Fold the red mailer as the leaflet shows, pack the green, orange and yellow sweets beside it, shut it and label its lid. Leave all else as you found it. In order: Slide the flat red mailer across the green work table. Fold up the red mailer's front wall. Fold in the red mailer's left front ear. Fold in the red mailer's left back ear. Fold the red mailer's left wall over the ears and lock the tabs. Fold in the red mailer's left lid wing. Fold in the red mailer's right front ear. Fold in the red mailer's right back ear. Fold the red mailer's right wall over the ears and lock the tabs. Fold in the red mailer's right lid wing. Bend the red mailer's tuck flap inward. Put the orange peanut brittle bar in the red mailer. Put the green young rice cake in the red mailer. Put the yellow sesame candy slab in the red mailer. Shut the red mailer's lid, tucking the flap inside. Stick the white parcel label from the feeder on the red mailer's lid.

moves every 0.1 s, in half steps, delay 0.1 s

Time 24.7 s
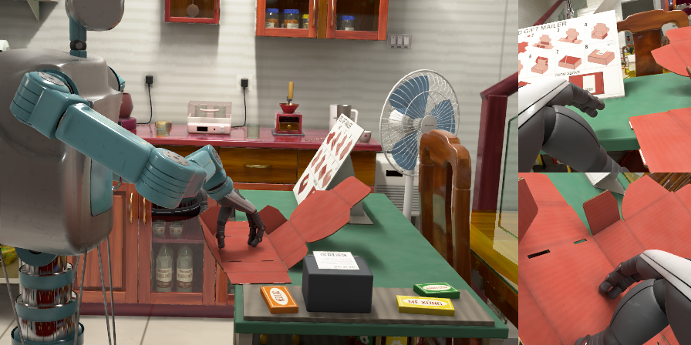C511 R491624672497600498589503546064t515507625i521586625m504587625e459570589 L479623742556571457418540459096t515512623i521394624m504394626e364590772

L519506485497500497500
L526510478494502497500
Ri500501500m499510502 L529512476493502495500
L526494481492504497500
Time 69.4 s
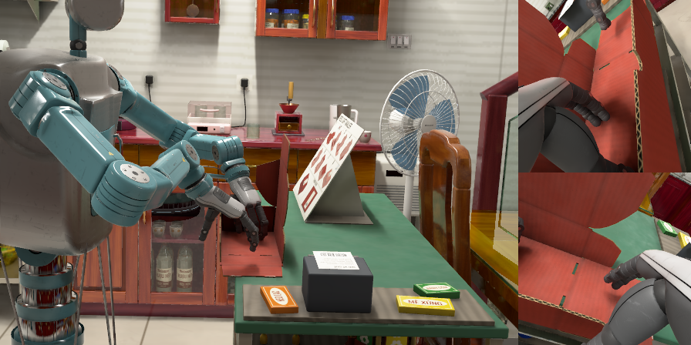C511 R487615646501596529598505481096t515488623i521604625m504607626e444572565 L497624695508600504442501582065t515494624i521416626m504413625e444578775

Lt500499500i502491500
hold
Li502490500
R507500499501502499500
R524500491501508499500
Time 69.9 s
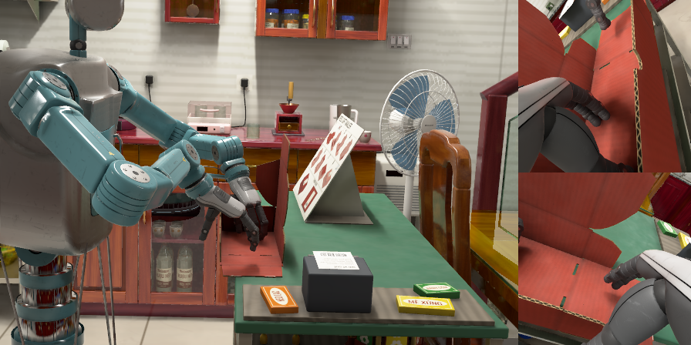C511 R487615646501596529598505481096t515488623i521604625m504607626e444572566 L497624695508600504442501582064t516493624i521415626m504413625e444578775

R542498483500514497500 Li501489499
R549496479500518494500 Lt499500500
R550496481500518494500e508494506 Li501488499
R549498485500516494500e512494510
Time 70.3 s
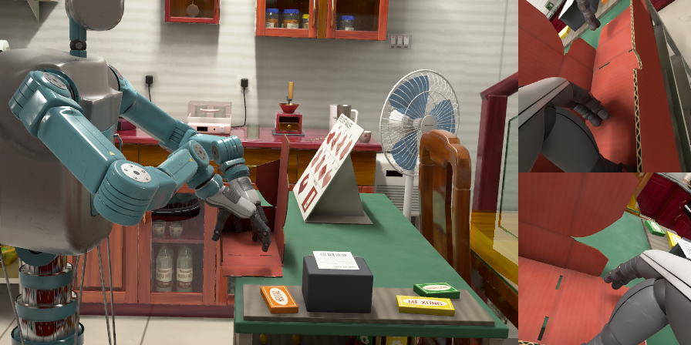C511 R495614643507595530596502471096t516487623i521604625m504607626e444572566 L497624695508600504442501582065t515493624i521412625m504413625e444578775

R550498492499516496500
R548500502500514497500 Li501499500
R542500507500510500500t500503501 Li501503501
R525502507500506500500 Lt501501501i501505501
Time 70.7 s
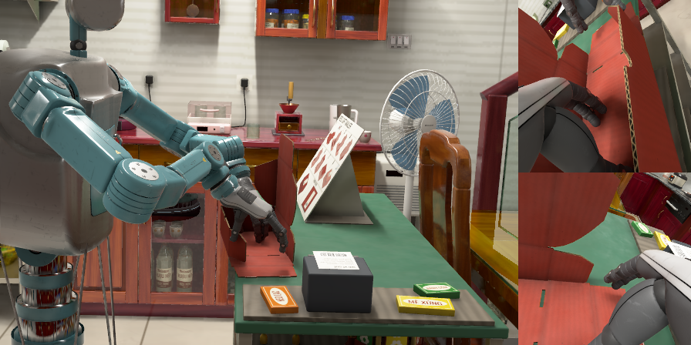C511 R506614642512595528592500461096t514486622i521604625m504607626e448572571 L497624695507600506442500581070t514493624i521403624m504413625e444578774

Li501507501
Rt502503501 Li501509501
R501502501t502503501 Lt501494500i500505501m500501500
R504502502500498500500 Lt502485500i500510502m500503500
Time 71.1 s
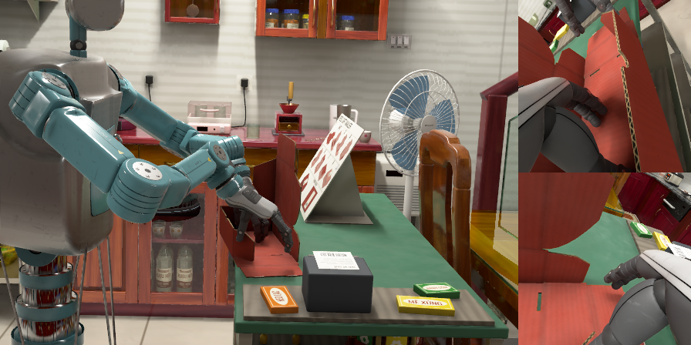C511 R507614643513595528592500460096t514487623i521604625m504607626e449572572 L497624694507600506442500581071t514495625i521405625m504414625e445578774

R517502504500494500500t503503501 Lt502476497i499517501m500506499
R531502507500488500500 Lt503473497i500520501m500508499
R536502510500486500500 Lt503477497m500505499
R535502508500486500500t503504501 Lt501496500i501516500m501500500
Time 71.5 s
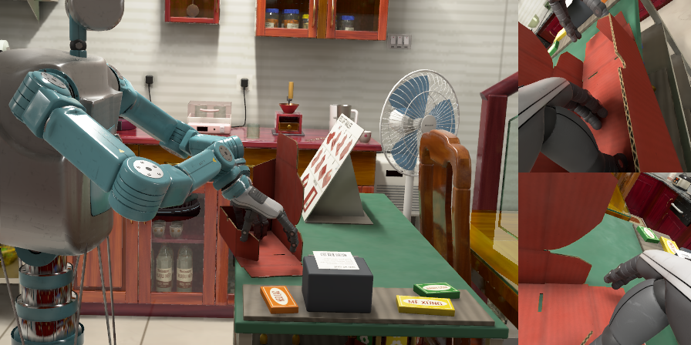C511 R511614644511595529594500466096t514486622i521604625m504607626e449572572 L498624694508600505442501582044t515475623i520411625m504420624e444578774

R535500508500486500500 Lt499518502i502507500m500496501
R531500510500482500500 Lt499524502i502502500m500492501
R518500513500482500500t503504501e508486500 Lt499526502i502501500
Lt499526501
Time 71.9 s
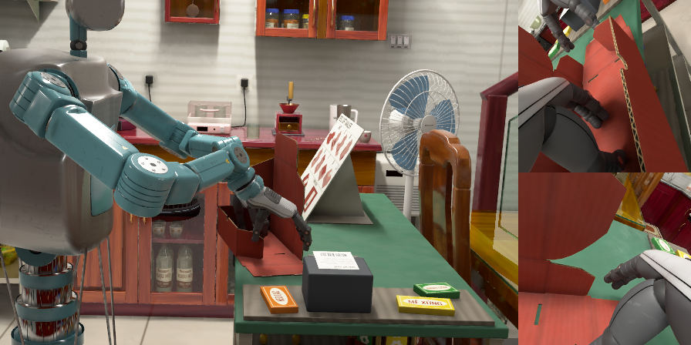C511 R517614646506595530598500479096t516489623i521604625m504607626e452569573 L498624694508600504442501581051t515481623i520414625m504414625e444578774

Lt499524500i502499500
Rt501502500 Lt500522499i502499500
R501502501500500500500 L503500500500500500500t501514498
R503502500t501502500 Lt501499500i503500501
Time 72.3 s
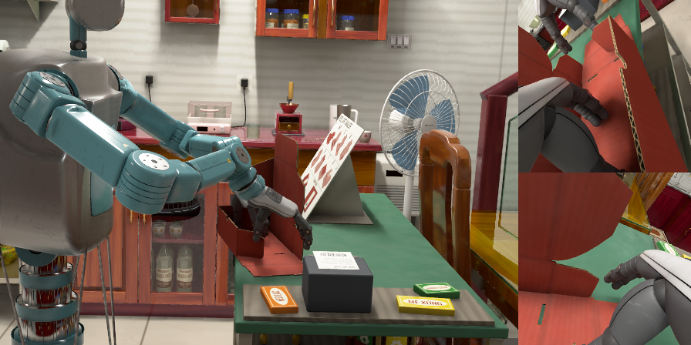C511 R517614647506595530598500480096t516490623i521604625m504607626e452569573 L497624695508600504442501581076t515504624i520412625m504413625e444578775

Rt501502500 Lt500490501
Rt500500501 Lt500489501i500500501
Rt499500500 L497502500t500492501i499500500
Rt500501500 Lt500496500
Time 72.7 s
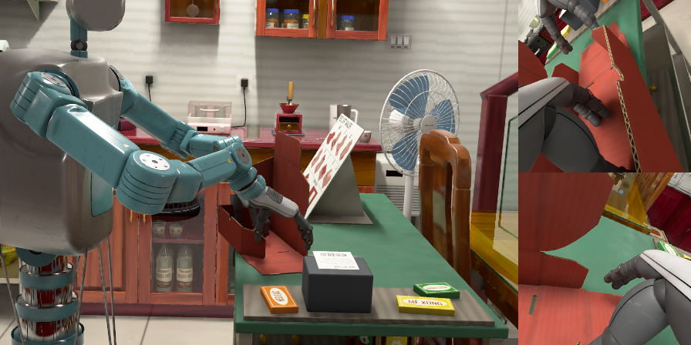C511 R517614647506595530598500480096t516491623i521604625m504607626e452569573 L498624694508600505442501581069t515497624i522413626m504413625e444578774

R497502506500494500500 L494508503501500501500
R495502513500482500500 L490518507504500504500i499500500
R497500514500482500500t500501500 L487522507
L490522507i500502500
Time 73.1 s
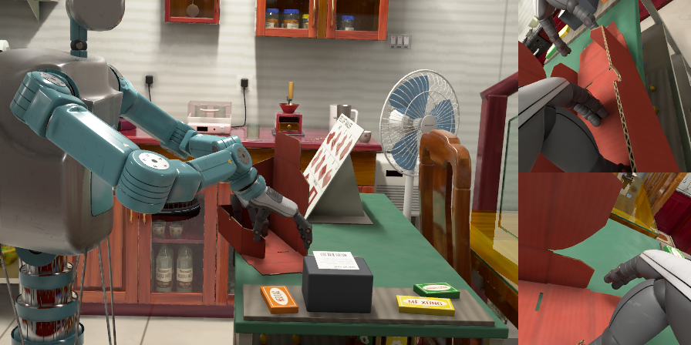C511 R516614648504595531599500489096t516493623i521604625m504607626e452568573 L497624695508600505442500581066t514493624i520410625m504413625e444578775

Li501504500
hold
Rt501500500 Lt502502501i502506501
Lt502503501
Li502507501
R499502501t502500500 Lt503503500i502507501
Lt503503500i502508501
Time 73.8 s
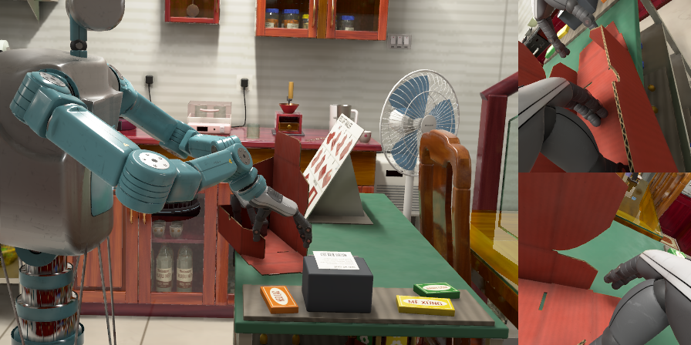C511 R516614649503595531599500490096t515494623i521604625m504607626e452568573 L497624695507600505442500581066t514492625i520410625m504413625e444578775

Li503508501
Lt503503500
Li502508500
hold
